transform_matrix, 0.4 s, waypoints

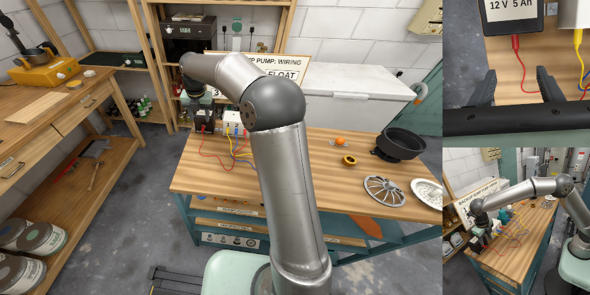R 563 323 141, 12 1 -99, 0 -100 -1, 55. Base. Camera 11 160 580, 67 9 -74, 13 -99 0
matrix: 0.993 0.005 0.122 0.563 0.003 -1.000 0.011 0.323 0.122 -0.010 -0.993 0.141; gripper: 0.055
base: 0.000 0.000 0.000

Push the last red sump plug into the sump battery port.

matrix: 0.993 0.005 0.114 0.527 0.005 -1.000 0.001 0.322 0.114 0.000 -0.993 0.176; gripper: 0.080
